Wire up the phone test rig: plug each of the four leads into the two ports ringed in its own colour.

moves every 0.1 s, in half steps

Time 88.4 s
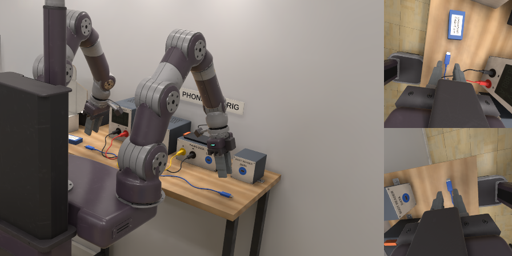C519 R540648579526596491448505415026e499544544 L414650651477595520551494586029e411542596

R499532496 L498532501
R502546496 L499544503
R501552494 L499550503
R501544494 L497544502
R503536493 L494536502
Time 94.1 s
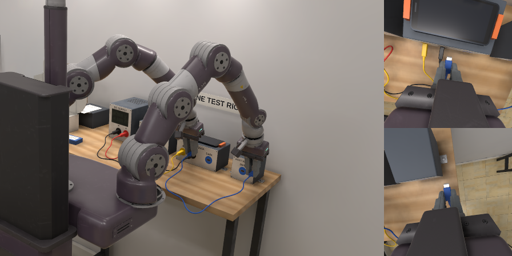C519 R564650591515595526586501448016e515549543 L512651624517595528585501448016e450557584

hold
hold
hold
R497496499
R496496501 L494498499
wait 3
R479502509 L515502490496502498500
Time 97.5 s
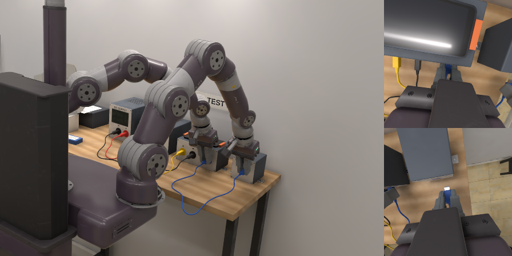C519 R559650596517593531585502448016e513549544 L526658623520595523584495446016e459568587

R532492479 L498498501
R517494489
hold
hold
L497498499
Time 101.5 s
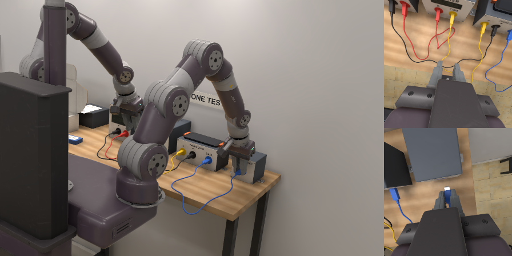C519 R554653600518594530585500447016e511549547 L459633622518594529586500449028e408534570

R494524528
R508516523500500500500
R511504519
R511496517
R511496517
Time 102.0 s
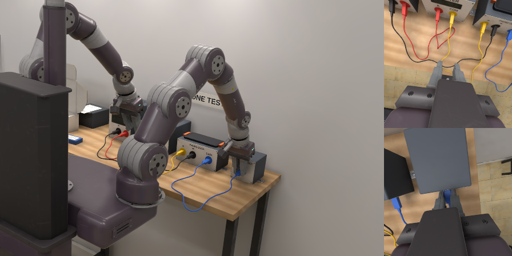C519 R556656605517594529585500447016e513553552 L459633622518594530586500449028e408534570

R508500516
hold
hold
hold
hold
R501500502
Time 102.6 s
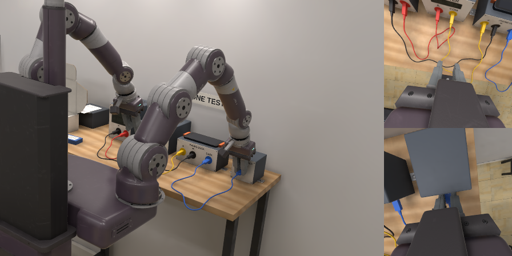C519 R556656606518594529585500447016e514554552 L459633622518594530586500449028e408534570

R499500498502500499510
R499500498500500500507
hold
R499500498
R498500497
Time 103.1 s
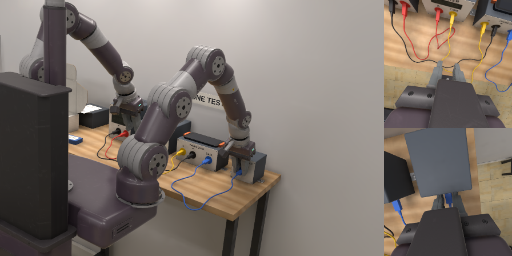C519 R556656606518594529585500447023e513554552 L459633622518594529586500449028e408534570

R496500493
R492498488
R493498490
hold
hold
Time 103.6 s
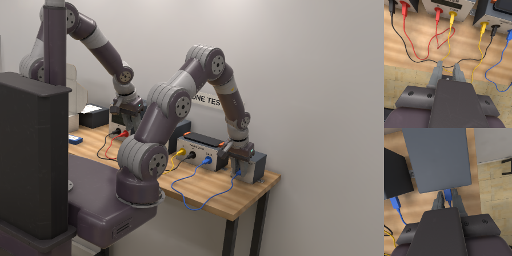C519 R555656605518594529585500447023e513553551 L459633622518594529586500449028e408534570

R500498500502500499477
hold
R499498498500500500500
hold
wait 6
R502498503502500499500
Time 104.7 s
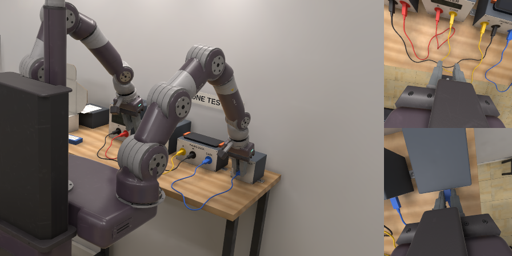C519 R555656605518594529585501447016e513553551 L459633622518594529586500449028e408534570

R507500510503500498500
R511500517505500497500
R513500520507500496500
hold
hold
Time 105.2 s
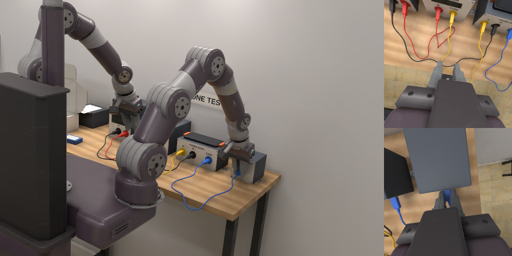C519 R556656605518594531585501448016e514554552 L458633621518594530586500449028e408534570

R513500520
hold
hold
R506498508502502496500
R498498497501502497500
R497498495
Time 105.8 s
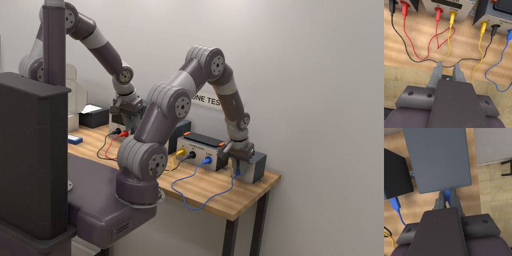C519 R556656605519594530585500447016e513553551 L459633622518594529586500449028e408534570

R497498495500500500500
hold
hold
R497498495500500500512
hold
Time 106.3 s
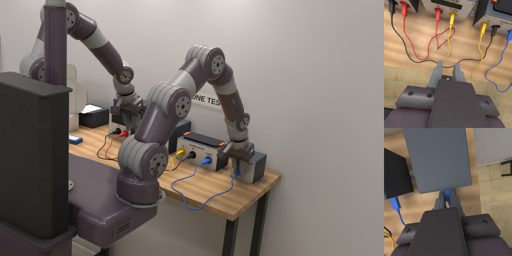C519 R555656605519593530585500447027e513553551 L459633622518594529586500449028e408534570

hold
hold
R498496497 L497500499500500500506
R492478488
R484458477 L499498498500500500506
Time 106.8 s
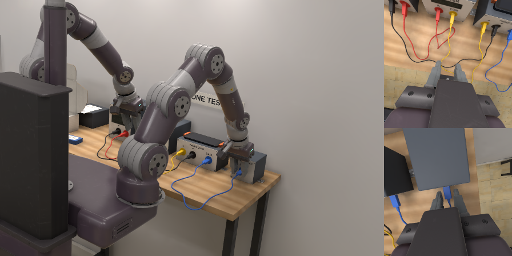C519 R555655603519594530585500447028e512552550 L459633622518594529586500449034e408534570

R474442457500500500503
R464436442500500500507 L499498498500500500506
R458438430498498501500
R453444423498498501503 L497498499500500500506
R453452423
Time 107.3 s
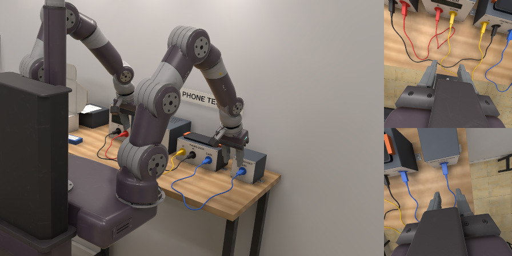C519 R545639588519593531585500448038e499539534 L459633622517594529586500449052e408534570

R457458428498498501500 L499498498502500499506
R465468444
R474476462
R487488480
R498496494498500501503
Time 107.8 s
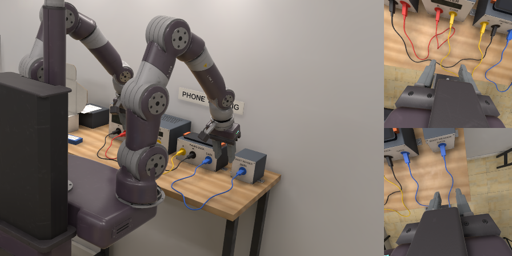C519 R537632575518594530586500449038e488534521 L459633622518594530586500449058e408534570

hold
hold
R497498499
hold
hold
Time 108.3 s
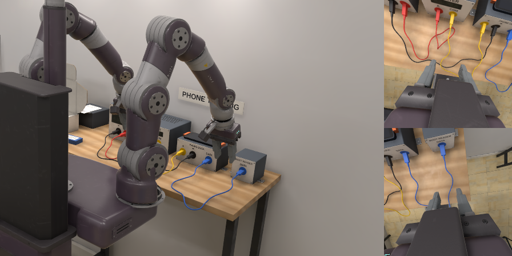C519 R537632575518594530586500448041e488534521 L459633622518594530586500449058e408534570

hold
hold
hold
L500500500
hold
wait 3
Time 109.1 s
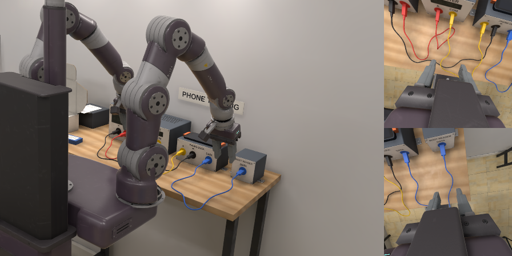C519 R537632575518594530586500448041e488534521 L459633622518594530586500449058e408535570

hold
hold
hold
hold
hold
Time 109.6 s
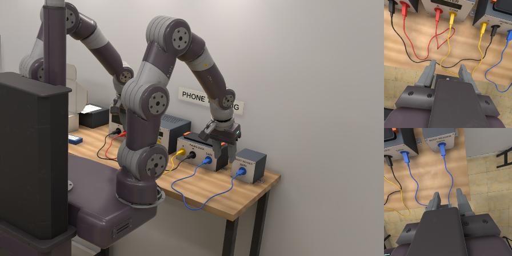C519 R537632575518594530586500448041e488534521 L459633622518594530586500449058e408535570

done
